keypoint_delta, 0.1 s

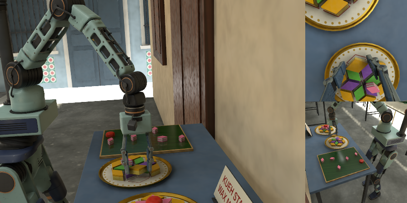R -72 460 1003, -1 100 -1, -98 -1 -21, 61. Base. Camera 524, -1 24 97, 100 5 0

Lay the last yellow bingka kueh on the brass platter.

R500511500496500499504500501 B500500500
